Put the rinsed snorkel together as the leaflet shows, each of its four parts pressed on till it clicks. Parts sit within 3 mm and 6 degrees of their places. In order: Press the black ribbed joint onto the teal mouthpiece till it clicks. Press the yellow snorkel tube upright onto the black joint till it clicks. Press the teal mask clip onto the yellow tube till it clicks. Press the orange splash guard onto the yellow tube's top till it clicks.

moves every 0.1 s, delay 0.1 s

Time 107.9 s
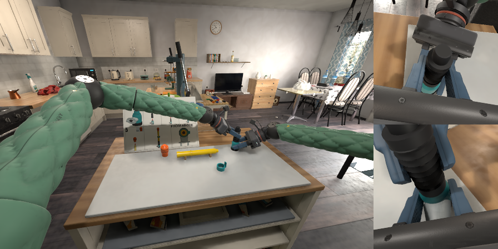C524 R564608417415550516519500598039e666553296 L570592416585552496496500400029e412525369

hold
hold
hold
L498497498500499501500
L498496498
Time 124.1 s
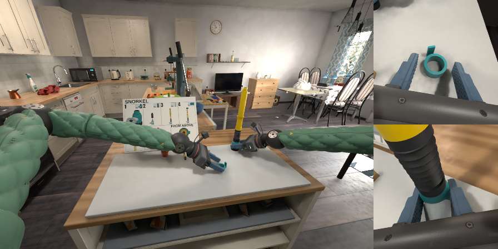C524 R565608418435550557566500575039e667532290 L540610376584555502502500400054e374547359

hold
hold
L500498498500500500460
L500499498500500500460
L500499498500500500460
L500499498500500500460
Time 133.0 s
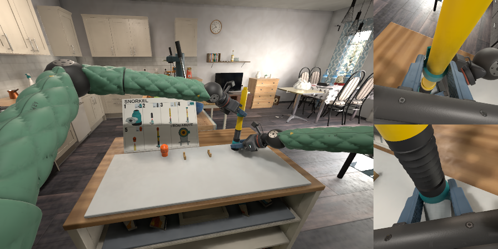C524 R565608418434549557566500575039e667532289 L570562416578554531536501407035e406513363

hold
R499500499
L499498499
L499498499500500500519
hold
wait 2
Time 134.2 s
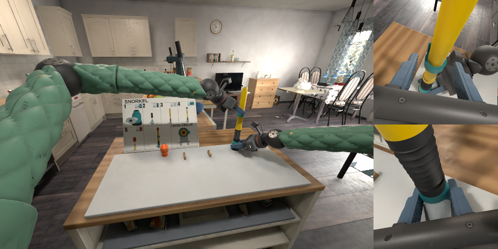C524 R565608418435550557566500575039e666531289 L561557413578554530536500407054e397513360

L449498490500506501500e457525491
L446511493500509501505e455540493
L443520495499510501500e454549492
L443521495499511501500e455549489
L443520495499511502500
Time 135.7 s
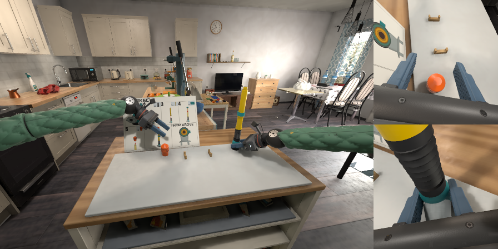C524 R565608418435550557566500575039e668532290 L471584405578561486482501402059e335556325

L465513497500507501500e494505492
L481509497500504501500
hold
hold
L501499499
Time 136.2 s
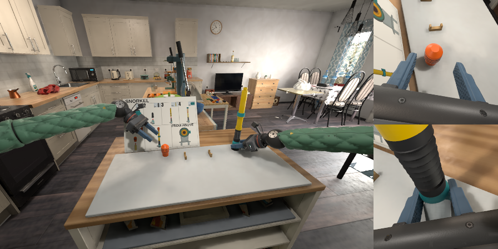C524 R565608418435550557566500575039e668532290 L461588404577561481476500403059e333558321

hold
hold
hold
L502498499
hold
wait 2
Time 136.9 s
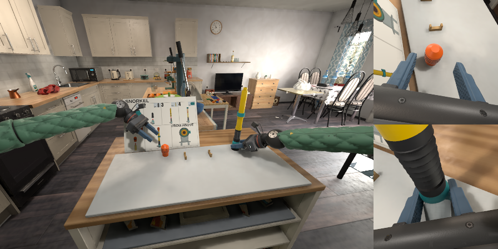C524 R565608418435550557566500575039e668532290 L461588404577561481476500403059e333558321

L509509497
L518519495
L523525494
L523525494
L519522495
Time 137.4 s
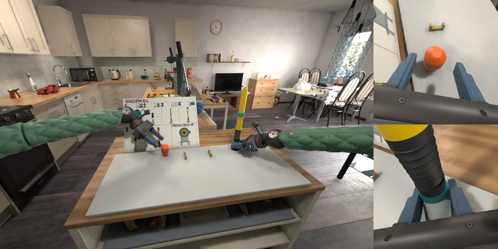C524 R565608418435550557566500575039e668532290 L470599403577561481476500403059e336561325

L515517496
L513513496
L511511496
L507506497
L503501498
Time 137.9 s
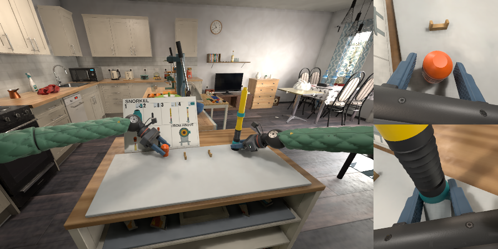C524 R565608418435550557566500575039e668532290 L476607401577561481476500403059e338563328

hold
L501498498500500500460
L501498499500500500460
L501498499500500500460
L501498499500500501461
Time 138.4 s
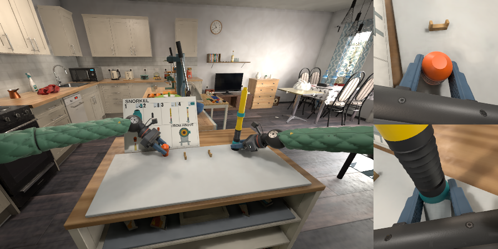C524 R565608418435550557566500575039e668532290 L476607401577561481476500403038e338563329

hold
L500498499500500500500
hold
hold
hold
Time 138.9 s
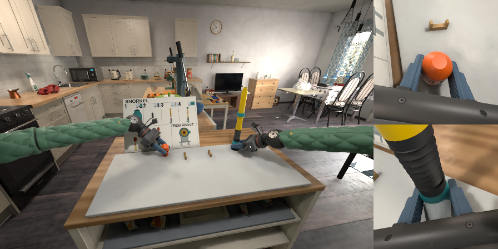C524 R565608418435550557566500575039e668532290 L476607401576562481476500403038e338563329

L503483499e504494506
L506467499e506489507
L516457501500498500500e510488512
L527455502500496500500e515486517
L536454504500494500500e522482523
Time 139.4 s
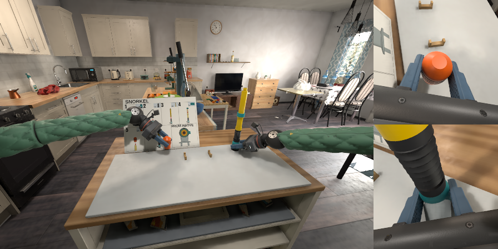C524 R565609418435550557566500575039e668532290 L482591402577562483479500402038e341557332

L541454505500494500500
L542454505501494500500
L542455504501493500500
L544454504500493500500
L543455505500493500500e533473524
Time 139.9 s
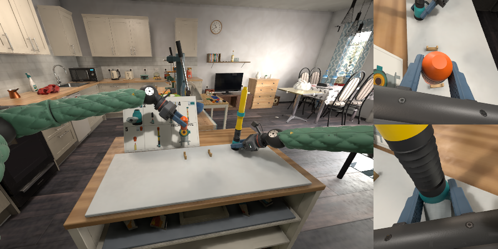C524 R565608418435550557566500575039e667531290 L505566405578562493491500400038e354545344

L543455505500493499500e534471522
L543453505501493499500
L543455504501493500500
L542455505500493500500
L543454505500493500500e541468516
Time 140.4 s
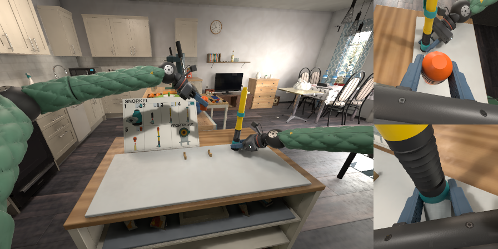C524 R565608418435550557566500575039e667532290 L528542408579562503504500400038e372528353

L542455505501493500500e542466513
L542454504501493500500e543467511
L540457504501493499500e543471510
L532465503500495499500e537478508
L522474502500496500500e529485506
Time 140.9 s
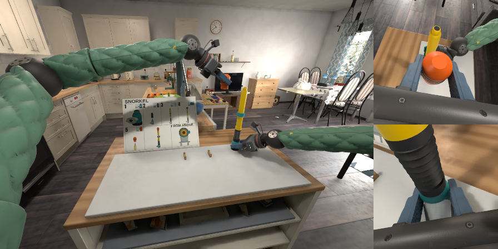C524 R565608418435550557566500575039e667532290 L549520411578562512515500401038e391509357

L510487501
hold
L498499499
hold
hold
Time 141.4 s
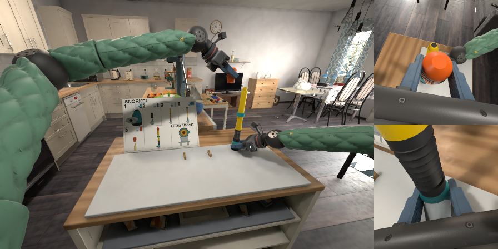C524 R565608418435550557566500575039e667532290 L552517412577562513517500401038e394507357

hold
L498499499
hold
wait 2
L513500502
L527503505
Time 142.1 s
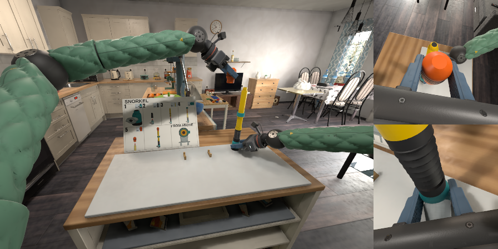C524 R565608418435550557566500575039e667532290 L552517412578562514517500401038e396507357

L536506506
L535506506
L527505504
L519506503e524504508
L509503501
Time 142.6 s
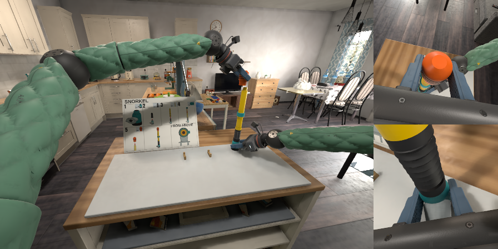C524 R565608418435550557566500575039e666531289 L569521416577562513517500401038e411506362

hold
hold
hold
hold
L499499499
L498500500
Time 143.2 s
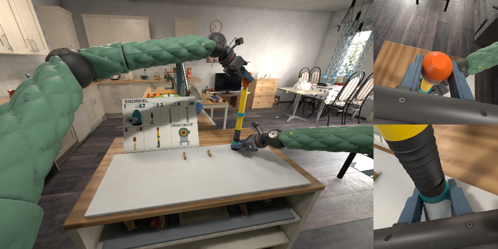C524 R565608418435550557566500575039e667531289 L571522416577562513517500401038e412506362

L498502500
L498504499
L499504499
L499504499
L499504499
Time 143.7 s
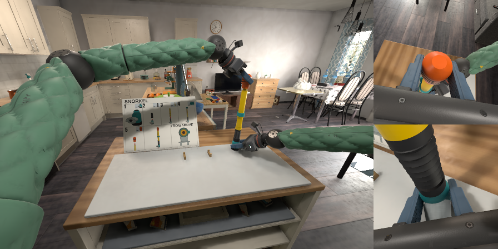C524 R565608418435550557566500575039e667531289 L571524416577562513517500401038e411507362

L498504499
L498504499
L498504499
L498505499
L499508499
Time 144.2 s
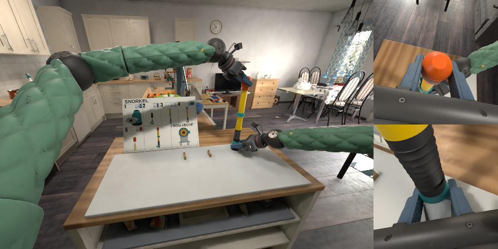C524 R565608418435550557566500575039e667532290 L571526416578561514517500401038e410508363

L500510500
L500512500
L500514500
R499499500 L499499500500500500500
L500499501499500501500
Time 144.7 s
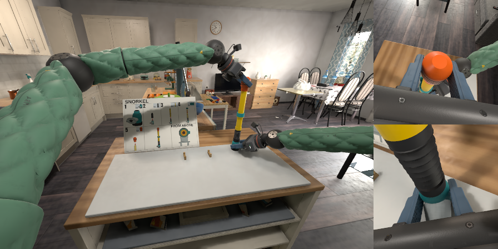C524 R565608419435550557566499575039e667532291 L570526416578560514517501401038e410509364

L501500500
hold
hold
hold
L499498499
L499496499
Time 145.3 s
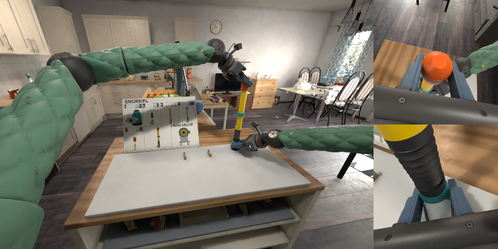C524 R565608418435550557566500575039e667532290 L571526416578561514517500401038e411509363

hold
hold
hold
L498497498
R499499499500500499535 L498498498500500500534
hold
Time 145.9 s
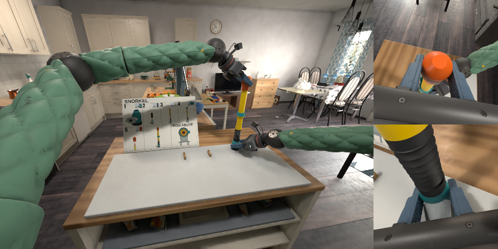C524 R565608418435549557566500575039e667531289 L571526416578561514517501401038e410508363

L498499499
R499499499500500500500
hold
hold
R500496498 L497497498
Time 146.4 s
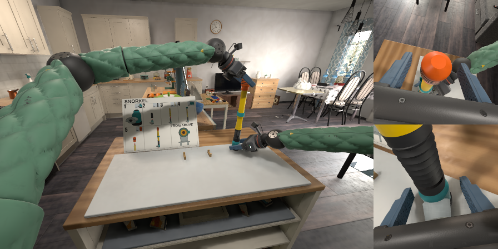C524 R565608418435550557566500575074e667532289 L571526416578561514517500401072e410508363

R507490491 L487489497
R516483483 L477479495
R521477478 L472472493
R523473478 L470469493
R524469478 L469465494e486495493
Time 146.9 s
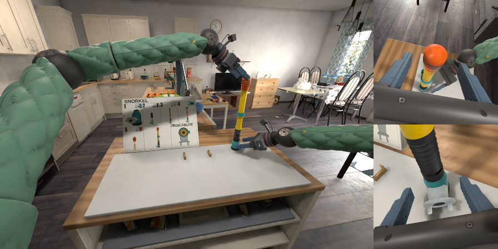C524 R574600410435549557566500575074e673527277 L560516414578561514517501401072e402506359

R524467478 L469462495
R519470481 L475467495
R513477487 L481475496
R506487494 L489487499
L496495500
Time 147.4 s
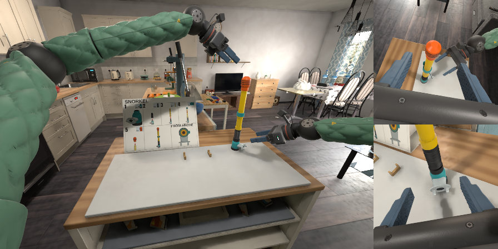C524 R583587402435549557566500575074e679523264 L549501413578561514517501401072e395503355

hold
R499498499
hold
L498498497500500500500
R498497498 L497498497
